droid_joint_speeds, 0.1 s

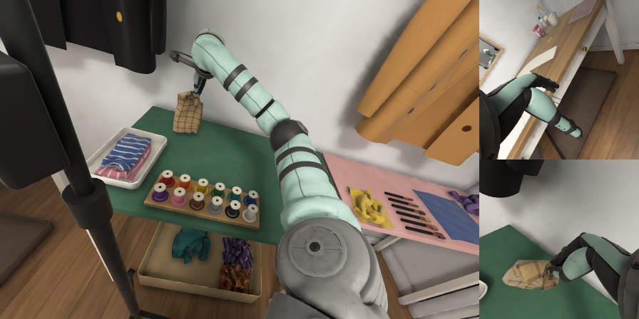R joints 67 77 -21 78 77 -107 101, 652 -539 221, 20 1 -98, 51 -86 10, 0, tips 13 24 104, 17 35 103, 4 34 103. L joints 90 63 -55 95 88 -98 90, 666 220 168, 0 0 -100, -99 -16 0, 81, tips 13 10 103, 18 -89 104, 3 -89 105. Torso joints 110. Base. Head -55 30. Camera 214 -75 497, 31 -71 -63, -78 -57 26

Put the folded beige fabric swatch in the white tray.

[0.20, -0.24, -0.08, -0.16, -0.24, 0.14, -0.05, 1.00, 0.000, 0.000, 0.000, 0.000, 0.000, 0.000, 0.000, 0.000, 0.000, 0.00, 0.00, 0.00, 0.00, 0.00, 0.00, 0.00, 0.00, 0.000, 0.000, 0.000, 0.000, 0.000, 0.000, 0.000, 0.000, 0.000, 0.000, 0.000, 0.000, 0.00, 0.00, 0.00]
